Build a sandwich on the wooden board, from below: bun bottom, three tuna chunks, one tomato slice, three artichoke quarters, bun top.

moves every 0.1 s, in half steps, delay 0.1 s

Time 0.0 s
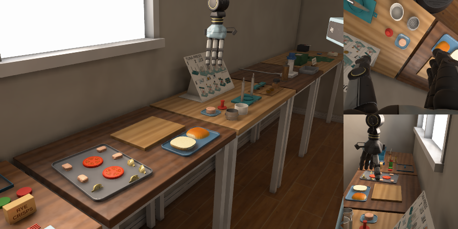C521 R559573648500600500479500402152t500408676i530590678m500590678r470590678e609416591

hold
R500504500
R500514500e500514500
R500528500e501530498
R500542500e501542498
R500552500e499548502
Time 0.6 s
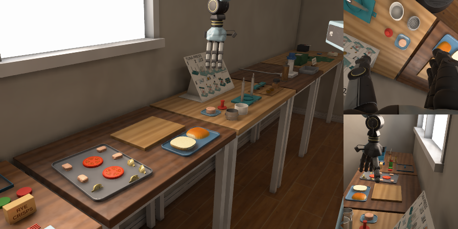C521 R559578648500600500479500402152t500408676i530590678m500590678r470590678e609421591

R500554500e499550504
R500550500e499548502
R500544500e500544500
R501540498e500542500
R500540500e501540498
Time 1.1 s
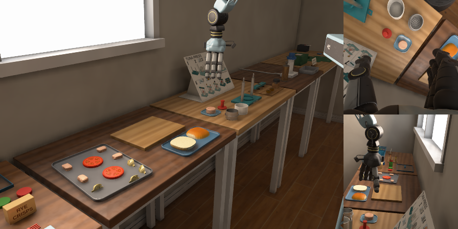C521 R559591648500600500479500402152t500408676i530590678m500590678r470590678e609434592

R500542500e501542498
R500544500e500544500
R500542500e500542500
R500538500e501540498
R500532500e504536495
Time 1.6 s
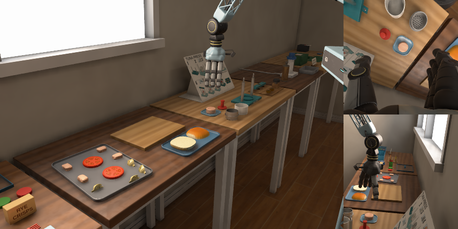C521 R559603648500600500479500402152t500408676i530590678m500590678r470590678e609445591

R501518498e504524495
hold
R500500500
hold
hold
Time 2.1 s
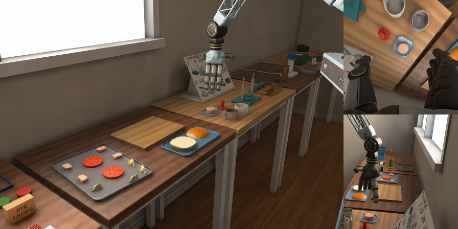C521 R559605648500600500479500402152t500408676i530590678m500590678r470590678e609448591

hold
B503500500
B515500500
B531500500
B545500500
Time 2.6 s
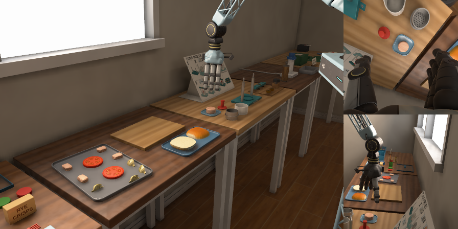C521 R554605649500600500479500402152t500408676i530590678m500590678r470590678e603448592

B551500500
B551500500
B543500500
B529500500
hold
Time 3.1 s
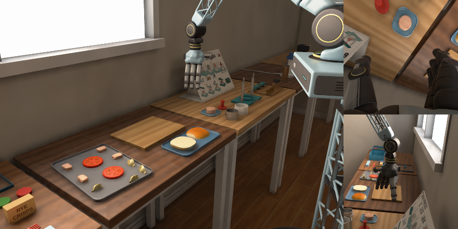C521 R530605654501600499479500402152t500408676i530590678m500590678r470590678e581448597

hold
hold
hold
hold
hold
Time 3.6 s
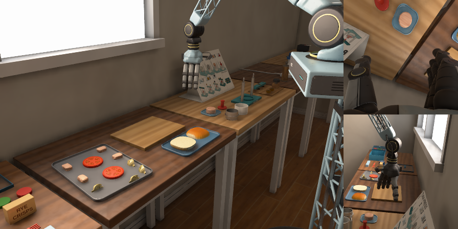C521 R530605654500600500479500402152t500408676i530590678m500590678r470590678e580448597

hold
hold
R500500496
R498500476500502500500t500503500i500497500m500497500r500497500
R493500449500506500500t500507500i500493500m500493500r500493500
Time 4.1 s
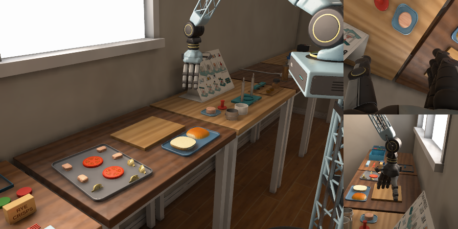C521 R530605652500600499478500402152t500408676i530589678m500589678r470589678e580447596

R485504409500512500500t500510500i500490500m500490500r500490500
R479506377500516500500t500511499i500490499m500490499r500490499
R478510353500518500500t500509499i500490499m500490499r500490499
R478512345500518500500t500508500i500490500m500490500r500490500
R478516345500518500500t500507500i500489500m500489500r500489500e449476413
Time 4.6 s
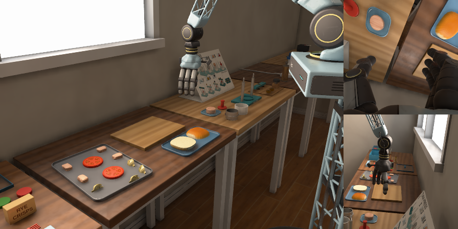C521 R525607620500600500465500406128t500423676i530573678m500573678r470573678e572439580

R478518347500518500500t500507500i500495500m500495500r500495500e446484410
R478522345498518499500t500507500i500495500m500495500r500495500e448490410
R478524345498518499500t500507499i500496500m500496500r500496500
R478526347498518499500t500498500i500498500m500498500r500498500
R478530347500518500500t500501500i500495500m500495500r500495500
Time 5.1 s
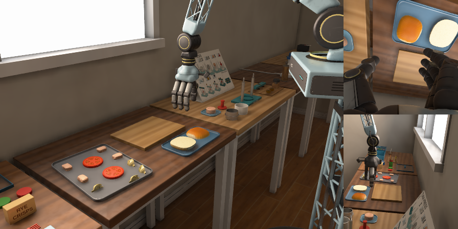C521 R520613580500600500449500414111t500431676i530565678m500565678r470565678e558437556

R478536347500518500500t500499500i500499500m500499500r500499500
R480540352498516499500t500505500
R483546374498514499500t500504500i500499500m500499500r500499500
R486548401500512500500t500502500i500501500m500501500r500501500
R491546439500508500500t500502500
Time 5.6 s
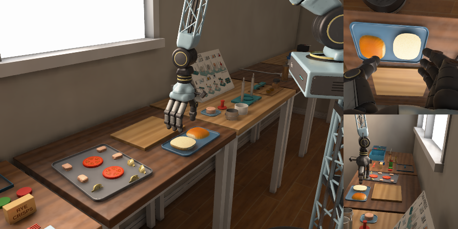C521 R515624545501600501437501422107t500433676i530563678m500563678r470563678e544444532

R495538473
R500522496497500501500
hold
hold
hold
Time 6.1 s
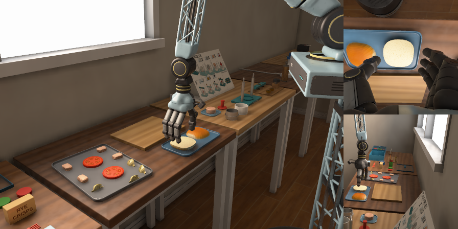C521 R514629541500600500436500423107t500434676i530564678m500564678r470564678e541448531

R500512504500498500500
R503526510
R503538510500496500500
R502540507
R500540504
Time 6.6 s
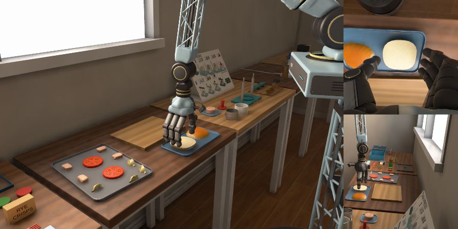C521 R514636543500600500438500422107t500434676i530564678m500564678r470564678e537454535

R499536502
R500528500
R501518498
R501514498i500501500
R501516498m500501500
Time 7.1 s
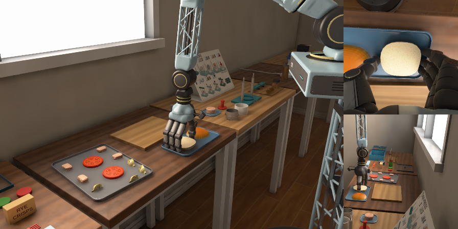C521 R514642543499600499437499422106t500434676i530563678m500563678r470563678e535459538

R499514497
Rm500502500
Ri500502500
Ri500503500r500502500
Rt500503500i500498500m500498500r500499500
R499508497t500506500i500494500m500495500r500495500
R499502497t500510500i500491500m500491500r500491500
R501500498t500513500i500494500m500489500r500489500
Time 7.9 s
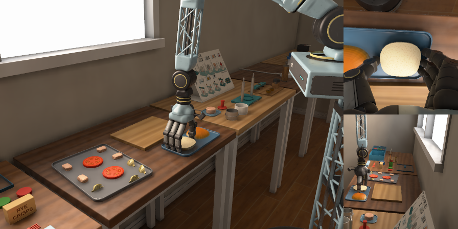C521 R514642543500600499437499422100t500436676i530559678m500559678r470559678e535459537

Rt500511500i500494500m500494500r500494500
Ri500494500m500494500r500495500
Rt500496500i500498500m500499500r500499500
Rt500496500i500498500m500498500r500498500
Rt500498500i500496500m500496500r500496500
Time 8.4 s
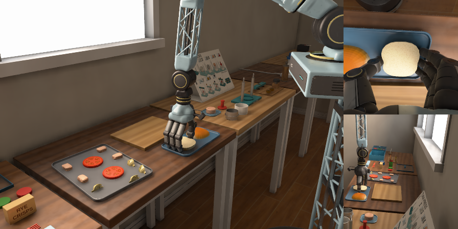C521 R514642543500600500437500422089t500441676i530553677m500554678r470553678e535459537

Rt500501500
hold
hold
R502498501497500501500
R500496500494500504500
R497492497491500507500
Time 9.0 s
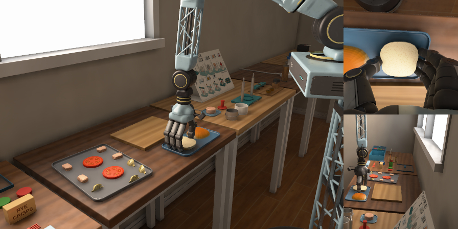C521 R514642543498600498437497422087t500441676i530550677m500551678r470550678e536459541

R493490489491498507500
R488490481493498506500
R485492471t500502500
R484494462500500500500
R487496459503500497500
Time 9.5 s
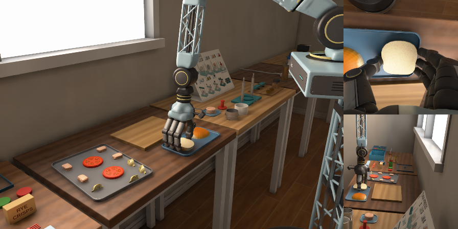C521 R511640537494600493438491422085t500442676i530550678m500550678r470549678e537457543

R497498456507498494500m500498500
R506498455507498494500r500499500
R514500456508498495500
R520502463508498495500
R522504470
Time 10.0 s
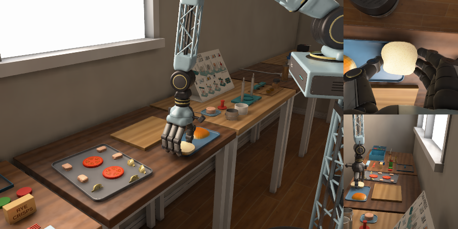C521 R513639526499600500439499420084t500442676i530550677m500549678r470549678e534456523

R518506479t500502500
R512504492501500498500
hold
Ri500499500r500499500
hold
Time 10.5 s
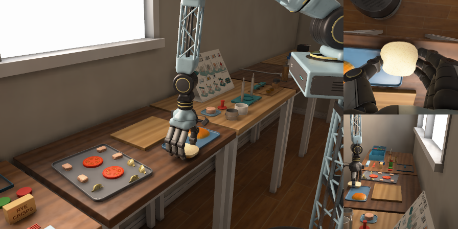C521 R515640523501600501440501420084t500443676i530550677m500549678r470549678e534457519

hold
Rt500499500i500502500m500502500r500503500
R501502498499500502500t500495501i500509501m500509501r500510501
Rt500492500i500513500m500513500r500514500
R502502501t500492500i500511500m500511500r500512500
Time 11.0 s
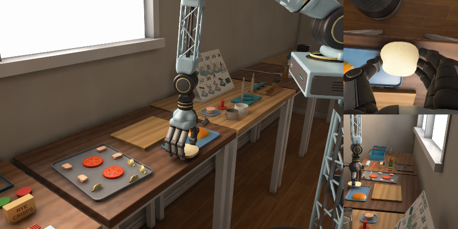C521 R516640523500600500440500420095t500439676i530557678m500557678r470557679e534457519

R500502500i500507500
R500504500t500498500m500503500
R500506500
R500508500
R500508500
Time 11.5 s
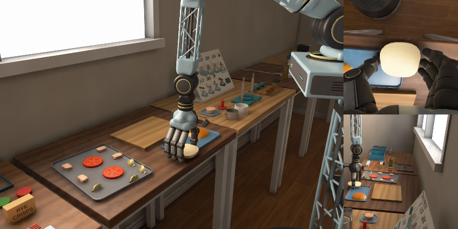C521 R515642523500600500440500420105t500435676i530564678m500563678r470563678e533458520

R500508500497500501500
hold
hold
R502502501500500500500t500504500i500499500m500498500r500499500
R502500501t500508500i500495500m500495500r500495500
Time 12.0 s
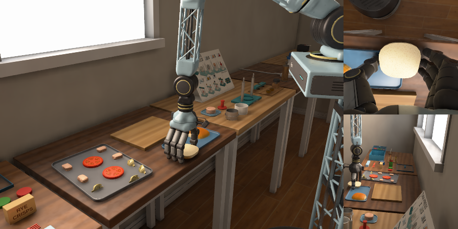C521 R515642523500600500440500420105t500435676i530563678m500563678r470563678e533459520

Rt500511500i500492500m500492500r500492500
Rt500511500i500489500m500490500r500489500
Ri500489500m500489500r500488500
R498500499t500507500i500495500m500495500r500495500
Rt500506500i500495500m500495500r500495500
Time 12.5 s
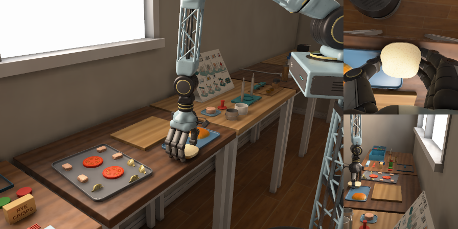C521 R515642523500600500440500420084t500444676i530551678m500551678r470550678e533458520

Rt500497500i500499500m500499500r500499500
Rt500498500i500496500m500496500r500496500
Rt500499500m500496500
hold
Rr500498500
hold
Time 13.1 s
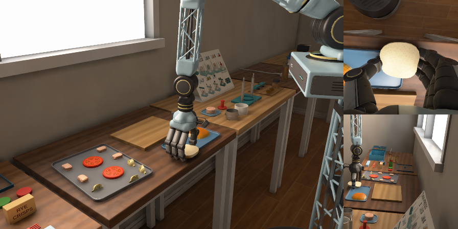C521 R515642523500600500440500420081t500443676i530548678m500548678r470547678e533458521

Ri500498500
hold
R500496500
R500492500r500499500
R502486501
R499478502
R492458510r500499500
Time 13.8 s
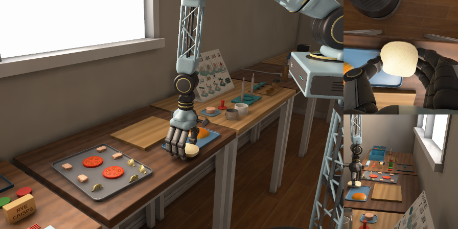C521 R516639523500600500440500420081t500443676i530547678m500547678r470546678e534456520

R483442522e531452492
R467436543m500498500e531454503
R448440566e525466520
R435454585t500502500e515482535
R432470592r500499500e503502544
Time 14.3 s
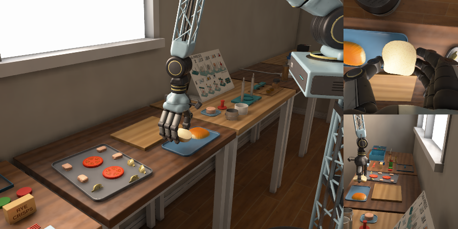C521 R505625536500600500440499420080t500444676i530547678m500546678r470546678e541446524

R429484593e495516547
R427492594i500499500e489526547
R429502595r500499500e483534547
R429510593e479542550
R431522590i500499500e477554551
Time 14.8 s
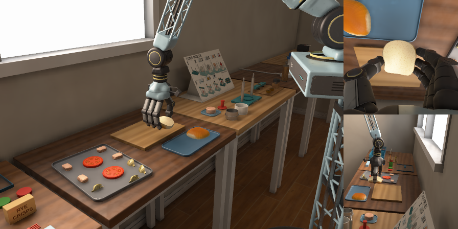C521 R486623561500600499440500420079t500445676i530546678m500546678r470545678e538453537

R434532586502500501500r500499500e474564548
R446546570
R463554548t500502500
R481550523
R493538508i500499500m500498500
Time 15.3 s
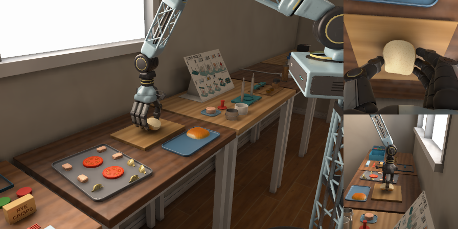C521 R474635577501600500440500420078t500445676i530546678m500546678r470545678e531470547

R498524499r500499500
R501514498
hold
Ri500499500
hold
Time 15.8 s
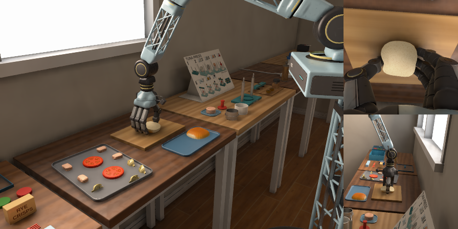C521 R474638577500600500440500420077t500445676i530545678m500545678r470545678e530473548

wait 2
Rt500498500i500503500m500503500r500504500
Rt500493500i500512500m500512500r500512500
Rt500490500i500517500m500517500r500518500
Rt500490500i500515500m500515500
Rt500494500
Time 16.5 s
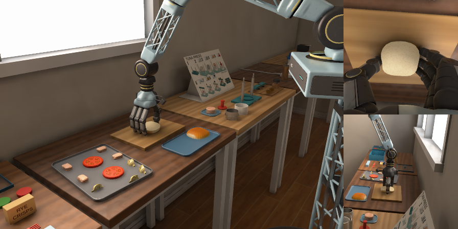C521 R474639577500600500440500420100t500437676i530560679m500560679r470560679e530472548

hold
hold
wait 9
R500496500
R500488500
R500478500
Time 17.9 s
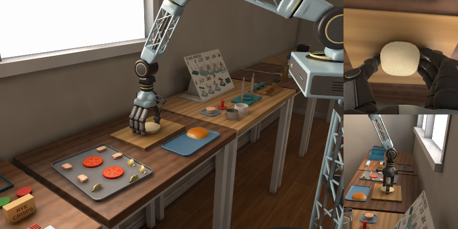C521 R474638577500600500440500420105t500435676i530563679m500563678r470563678e531472547

R502468501
R502464501
R499464502
R500474500
R498484499
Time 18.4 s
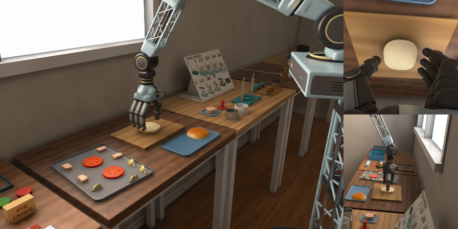C521 R474630577500600500440500420105t500435676i530563679m500563678r470563678e534465547

R500494500
hold
hold
hold
Rt500498500i500504500m500502500r500504500
Rt500491502i500517499m500508501r500520499
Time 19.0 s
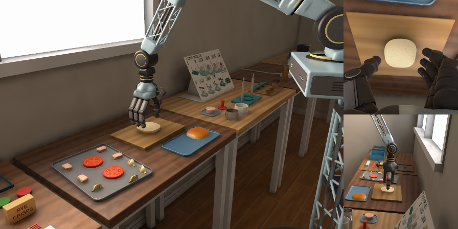C521 R474629577500600500440500420106t500435676i530564679m500564679r470563678e534465546

Rt500483502i500534494m500518501r500537494
Rt500480501i500543488m500523500r500547486
Rt500482499i500539484m500518499r500540482
Rt500489499i500527485r500526484
Rm500503499r500513490
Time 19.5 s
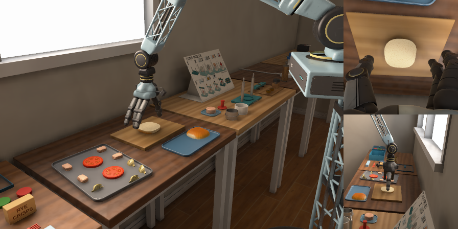C521 R474629577500600500440500420152t500411677i530616664m500590678r470619662e534465546

Rt500496499i500509493
hold
R498500499500502500500t500502499m500497500r500501499
R497500497500504500500t500506500m500493500
R493500491500508500500t500509500m500491500
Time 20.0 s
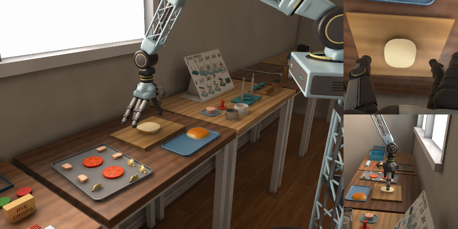C521 R474629577500600500438500421152t500411677i530625657m500587678r470624657e534465546

R488498487500512500500t500510499m500490499
R482498480500518500500t500509499m500490499
R476500474500524500500t500508499m500490500
R469500467500532500500t500507499m500490500e482514455
R465500462500536500500t500507500m500489500e481516448
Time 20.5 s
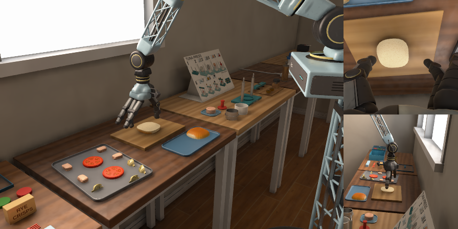C521 R468629571500600500424500435123t500424676i530625657m500571678r470624657e531467539

R460500458500540500500t500507500m500488500e481520446
R459502455500544500500t500507500m500488500e481524446
R456500452500546500500t500508500m500488500e482524444
R456500452499546502500t500508500m500489500e484524445
R456502452499544502500t500509500m500489498
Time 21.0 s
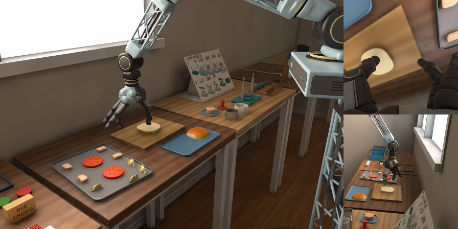C521 R457629559500600500405500470096t500434676i530625657m500553678r470624657e526473524

R455502454500544500500t500509500m500488493
R455502454500546500500t500510500m500488488
R456502452500546500500t500510500m500489485
R456502452500546500500t500510500m500490489
R458504452500544500500t500509497m500497494
